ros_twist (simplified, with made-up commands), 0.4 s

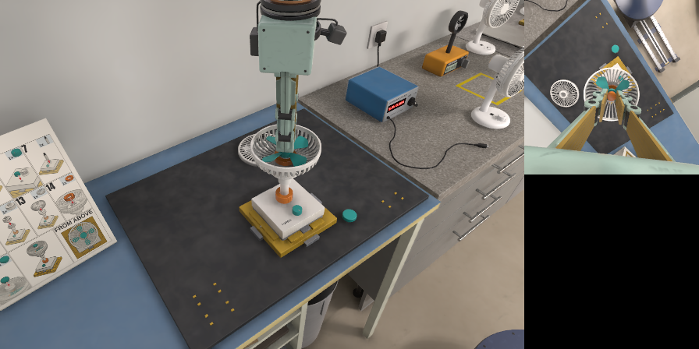R 493 -682 244, 0 0 -100, 69 72 0, 22. Camera 850 -235 689, -40 -60 -69, -82 57 -2

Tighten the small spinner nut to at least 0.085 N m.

twist: {linear: {x: 0.000, y: 0.000, z: 0.000}, angular: {x: 0.00, y: 0.00, z: -1.52}}
gripper: {position: 0.016}
